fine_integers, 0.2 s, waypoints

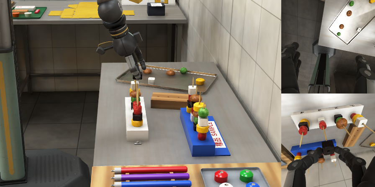R 387 -708 202, 38 7 -92, 14 98 14, 25, tips 0 -21 144, 23 103 128, 0 21 147, -23 33 147. L 483 -55 404, 0 0 -100, 0 -100 0, 126, tips 0 76 145, 23 -74 147, 0 -74 147, -23 -74 147. Base. Camera 111 -2166 717, 18 91 -37, 98 -19 0
38701,-70837,20246,2379,27436,1517,2457,0,-2102,14418,2303,10314,12820,0,2125,14662,-2303,3288,14679,48310,-5486,40424,-31394,1,42,12610,0,7573,14486,2303,-7403,14656,0,-7403,14656,-2303,-7403,14656,0,0,0

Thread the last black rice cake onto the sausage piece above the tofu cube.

38613,-70842,19763,2380,27435,1500,975,0,-1751,14315,2303,10320,12812,0,1608,14521,-2303,3318,14670,48275,-5458,40441,-31390,1,37,12610,0,7574,14486,2303,-7403,14656,0,-7403,14656,-2303,-7403,14656,-3,4,3
